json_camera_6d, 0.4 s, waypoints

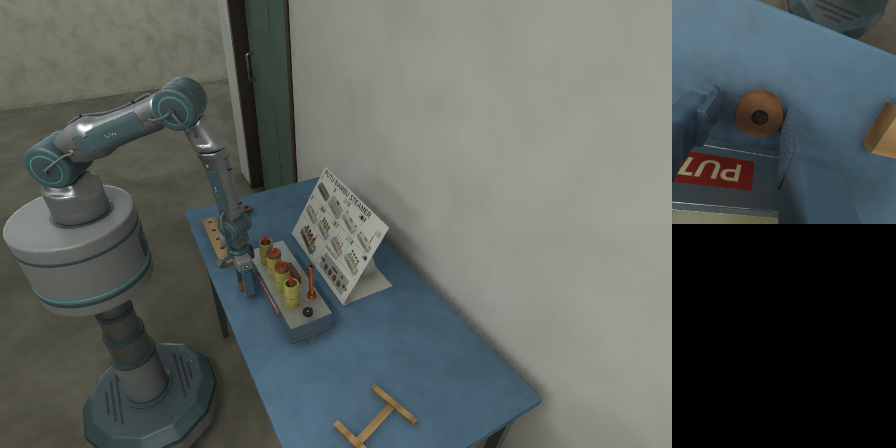R -313 187 1398, -6 74 67, -48 -61 63, 58. Base. Camera 1009, 1 -80 -60
{"arm": {"position": [-0.313, 0.187, 1.398], "rotation": [-0.876, 0.283, -0.390, -0.478, -0.611, 0.631], "gripper": 0.058}, "base": [0.000, 0.000, 0.000]}

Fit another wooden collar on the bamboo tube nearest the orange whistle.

{"arm": {"position": [-0.313, 0.189, 1.398], "rotation": [-0.876, 0.284, -0.389, -0.478, -0.610, 0.632], "gripper": 0.018}, "base": [0.000, 0.000, 0.000]}
